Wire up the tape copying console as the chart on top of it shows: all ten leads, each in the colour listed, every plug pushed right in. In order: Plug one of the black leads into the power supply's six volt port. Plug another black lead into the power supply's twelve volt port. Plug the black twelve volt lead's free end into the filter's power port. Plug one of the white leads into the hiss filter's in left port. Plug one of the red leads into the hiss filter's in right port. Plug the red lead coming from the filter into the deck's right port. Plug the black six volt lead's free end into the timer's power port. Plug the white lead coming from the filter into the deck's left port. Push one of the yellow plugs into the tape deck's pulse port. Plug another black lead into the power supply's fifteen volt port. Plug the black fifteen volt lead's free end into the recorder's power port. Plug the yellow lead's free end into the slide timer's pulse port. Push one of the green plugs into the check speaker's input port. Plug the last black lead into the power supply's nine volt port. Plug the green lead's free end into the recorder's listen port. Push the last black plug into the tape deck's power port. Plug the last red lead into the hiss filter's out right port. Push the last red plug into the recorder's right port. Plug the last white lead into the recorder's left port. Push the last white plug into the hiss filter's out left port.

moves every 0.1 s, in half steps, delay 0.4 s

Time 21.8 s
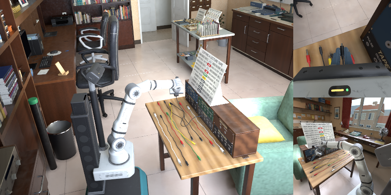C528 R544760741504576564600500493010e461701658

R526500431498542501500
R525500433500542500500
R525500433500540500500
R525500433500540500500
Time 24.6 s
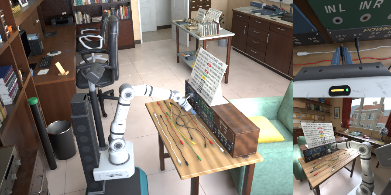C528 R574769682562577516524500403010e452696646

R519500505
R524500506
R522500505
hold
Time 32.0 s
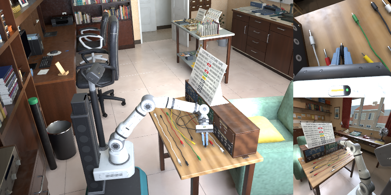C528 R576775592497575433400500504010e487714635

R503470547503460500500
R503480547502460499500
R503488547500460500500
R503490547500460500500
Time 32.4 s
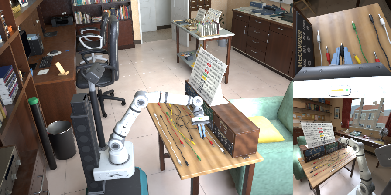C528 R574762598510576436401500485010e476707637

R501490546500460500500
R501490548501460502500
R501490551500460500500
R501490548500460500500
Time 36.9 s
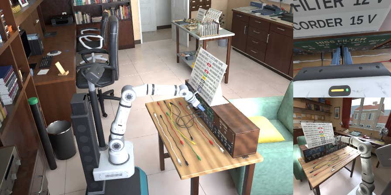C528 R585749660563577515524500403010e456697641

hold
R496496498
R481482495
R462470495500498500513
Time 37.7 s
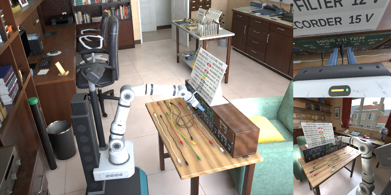C528 R583747660565575516524500403024e453696641

R470534577499458506500
R475534580501458502500
R477532579500458500500
R478532578500458500500
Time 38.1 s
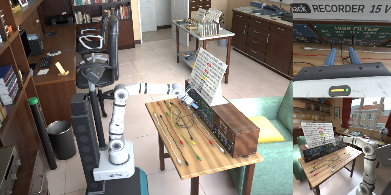C528 R571746668560576527541500409037e444694640

R480532579502458499500
R483532579503460500500
R485530580506460498500
R493528579509460495500
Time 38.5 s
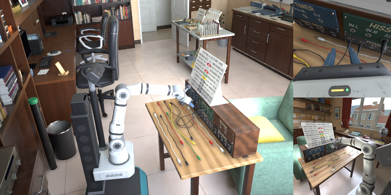C528 R565752684548577542566500425037e446694642

R501526577512464493500
R506522570514466491500
R507518556512474493500
R507510536509482495500
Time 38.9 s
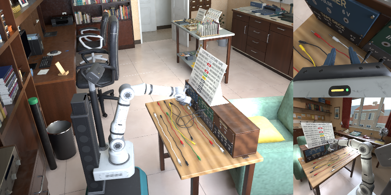C528 R562759700535575557585501447037e452696645

R502504519506490498500
hold
R500500500
hold
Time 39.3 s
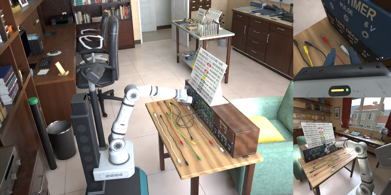C528 R563764714525568569594500466037e461699648

R501502502500502500496
R508516506500500500500
R516532513500498500500
R520550517
R514554514500498500500
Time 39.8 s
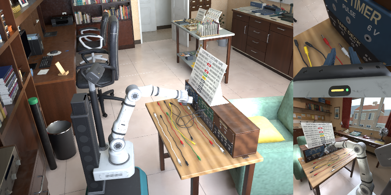C528 R563764715523567571595500469037e463700649

R509548508
R504534502
R498518501
hold
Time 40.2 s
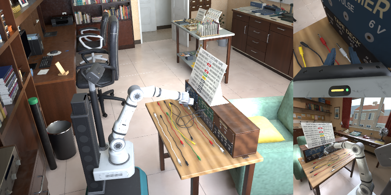C528 R566770717523567571595500469037e467703650

hold
R500498500499500498467
hold
hold
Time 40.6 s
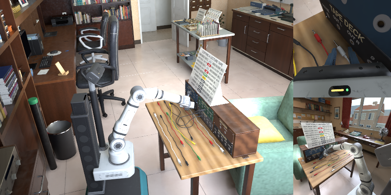C528 R567778718522567571595501470033e471704652

hold
hold
hold
hold
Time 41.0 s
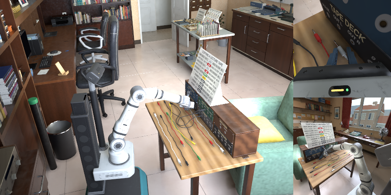C528 R567778719522567571595500470022e470704652

hold
R489480496
R477460491500502500500
R461438478494510502500
R454436463489518506500
R456438453485526507500
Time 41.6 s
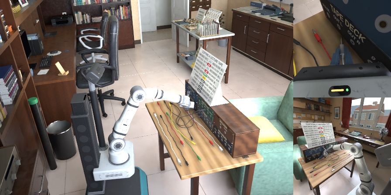C528 R567777718522567571595500470012e470704652

R467450447485532507500
R482462450488536507500
R495472450494538505500
R507480452497540503500
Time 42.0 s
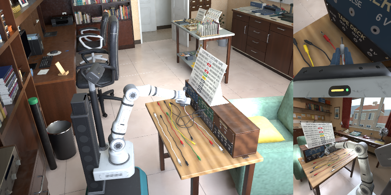C528 R559765713527571565592500462012e459699649

R512482451497540500500
R515484452498540501500
R515484452500540500500
R515482452502540499500
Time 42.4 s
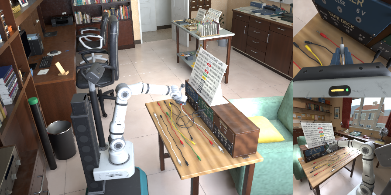C528 R556758702539576552579501439012e447695645

R513480453502538496500
R514480454502538493500
R514476457504538489500
R517476460506534485500
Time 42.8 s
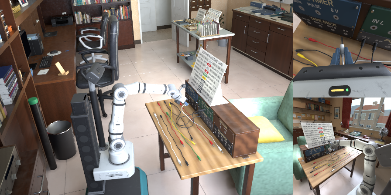C528 R559755693552576538559500419012e441694643

R520478465506530485500
R529490481504520489500
R534504498502510493500
R527508501
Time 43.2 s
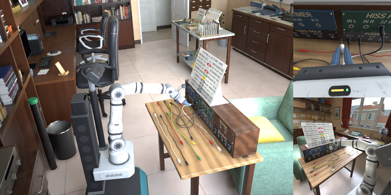C528 R562750683565572524536500407012e436693642

R510502500
hold
hold
hold
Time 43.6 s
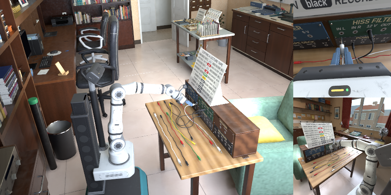C528 R568749680572567518524500403011e437693642

hold
R507500502
R514500504
R517500504
R513498503
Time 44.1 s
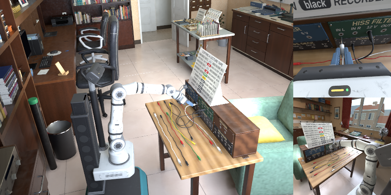C528 R569749680572567518524500403011e438693642

R511500501
R513500503
R517498504
R518498506
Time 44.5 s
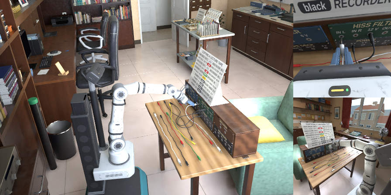C528 R571749681572567518524500403011e440693643

R519500505
R521500506500500500500
R522500505
R524500506
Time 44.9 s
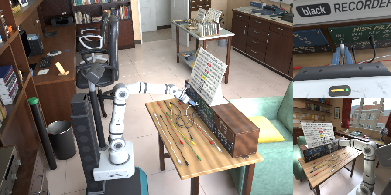C528 R574749682572567518524500403011e443694644

R529500507
R526502507
hold
hold
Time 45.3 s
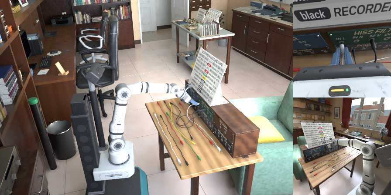C528 R577749682571568518524500403011e446695645

R510500502
R504500502502500496514
R503500500
R503500500500500497500
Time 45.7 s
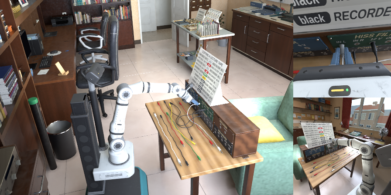C528 R579749683571568518524500403012e449695645

hold
R497496500
R482484497
R464472488500500500503
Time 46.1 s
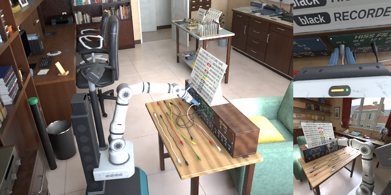C528 R579749683572567518524500403024e448695645

R443468469499508506500
R434478448499516511500
R438496432500524516500
R451514421498530517500
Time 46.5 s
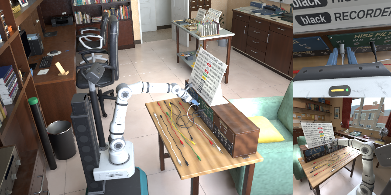C528 R577747682572567518524500403029e447695645

R472524416499536514500
R488522416500538510503
R503522419499538506500
R512522420500540503500
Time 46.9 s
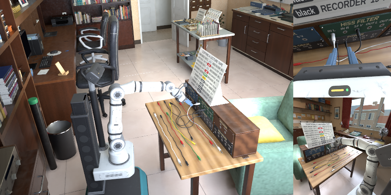C528 R565744671568572509512501401029e436693641

R517522421498540501500
R516522419498540501500
R515520420500538500500
R515520420500538500500
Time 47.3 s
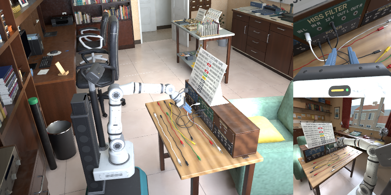C528 R563749654564576491485501401032e434693640

R516522422500538500500
R514522423499538498500
R517520424499538498500
R521520425497538500500
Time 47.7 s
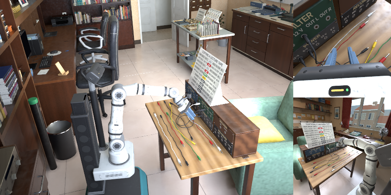C528 R566753638559577474459501409032e439693640

R533522426497540500500
R542522432496538498500
R554522437496536498500
R558520444495534497500
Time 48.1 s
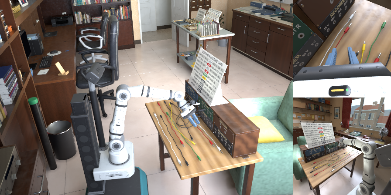C528 R570757622550577459436501423032e447695640

R551516458495526497500
R537510472496518498500
R520502486
hold
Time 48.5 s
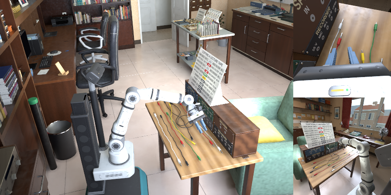C528 R579762608538575446418500443032e463700639

R500498500499500498500
hold
hold
R506516495500500500495
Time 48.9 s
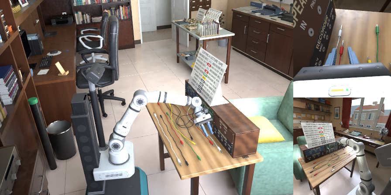C528 R586764603532574440412500453032e475706638

R512536490500502500500
R515552487
R511554488500502500500
R506546492
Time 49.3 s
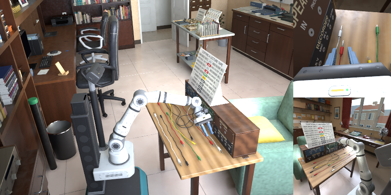C528 R586764603532573440412500453032e475706638

R502534499
R498518501
hold
hold
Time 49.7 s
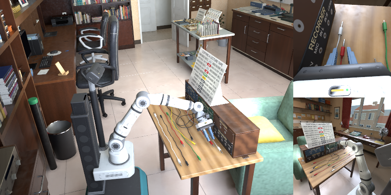C528 R588775600531573440411500454027e479708637

R500500500500500500473
hold
hold
hold
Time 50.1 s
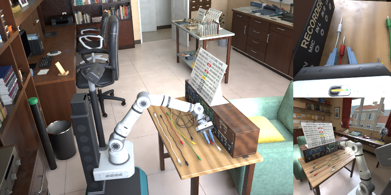C528 R588778600531573439411500454027e480709637

hold
hold
hold
hold
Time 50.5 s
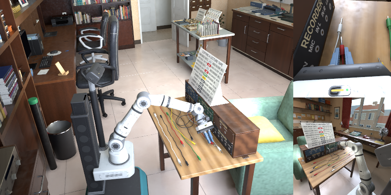C528 R588778600531573439411500454013e480709637

R487478497
R472456497500498500500
R447436505501490502500
R430434519503482503500
R420436535505472503500
R425448547507466505500
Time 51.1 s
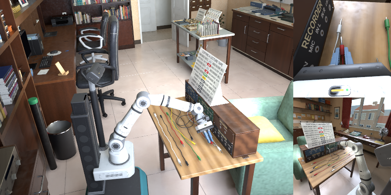C528 R587775600531573439411500454013e479709637

R443462557504462505500
R464474566503460503500
R479482572501460502500
R486484571501460502500
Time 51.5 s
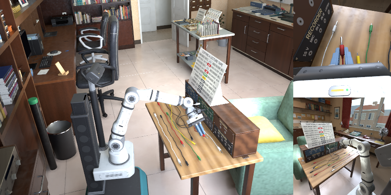C528 R573762605539575447419500441013e462699637

R489486571501458502500
R487486573500458500500
R486484574502460499500
R486484574502460499500
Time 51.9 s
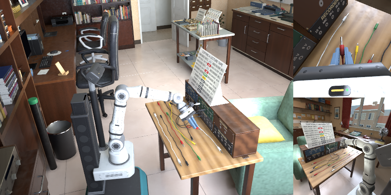C528 R565757619551576460439499421013e445694638

R487486573501458502500
R486486574501458502500
R486486574500460500500
R485484572500460500500
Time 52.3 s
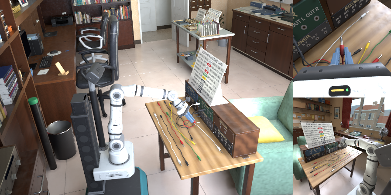C528 R563754634560576477464500407013e437693639

R489486574500458500500
R500484575502460499500
R531486573502466496500
R562492566502472493500
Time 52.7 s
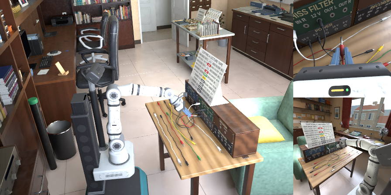C528 R560751649564577495493499400013e431692639

R567502546502484493500
R552506525
R526504510500498497500
R510502502
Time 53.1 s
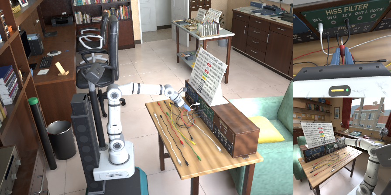C528 R563748664564576512519500402013e432692639

R500500500
hold
hold
hold
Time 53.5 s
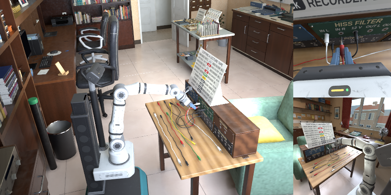C528 R572749669566574516524500403013e442694641

R507498502
R514498504
R517500504
R513500503
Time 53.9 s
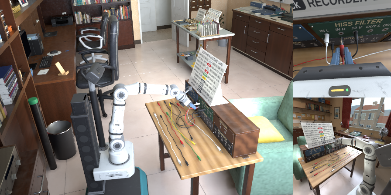C528 R572749669566574516524500403013e442694641

R513500503
R513500503
R515498503
R518498503
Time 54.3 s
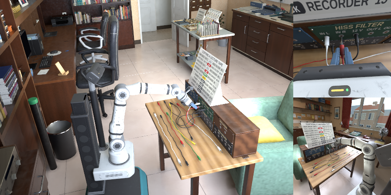C528 R574749670566574516524500403013e444694642

R519500505
R519500505
R522500505
R522500505
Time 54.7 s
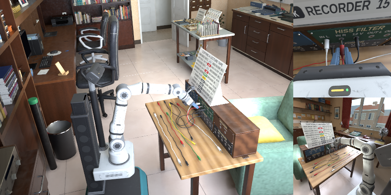C528 R577749670565574516524500403013e447695642

R528500505
R532500507
R524500506
hold
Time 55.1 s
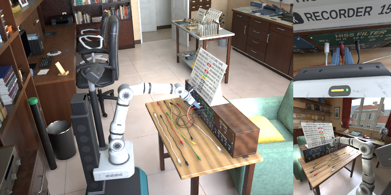C528 R580749671565575516524500403013e450696643

hold
R508500501
R503500500500500497514
hold
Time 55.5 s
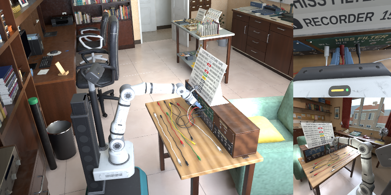C528 R582749671565575516524500403013e453697644

R500500500502500499500
hold
R496496498
R482484497
R461470493500498500500
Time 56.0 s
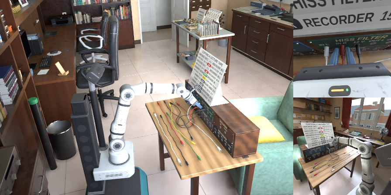C528 R582749672565574516524500403025e453696644

R432466499498490501500
R411478509498480504500
R408494524497468505500
R419510533497462505500
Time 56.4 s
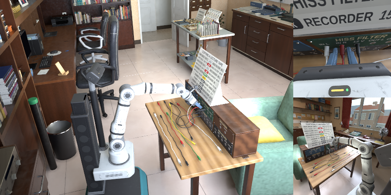C528 R581748671565574516524500403027e451696643

R445518546498460504500
R462518552500460503500
R478518555500460503500
R482516554500460500500
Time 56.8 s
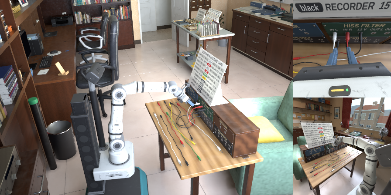C528 R565743673562575524536499407027e438693640

R485516554500458500500
R483516555500458500500
R483516555500460500500
R482516554501460502500
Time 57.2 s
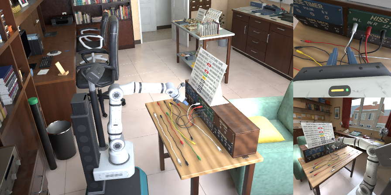C528 R556747683551577539561499421027e435693640

R482516551501460502500
R482516551500460500500
R481516552500460500500
R484516552500460500500
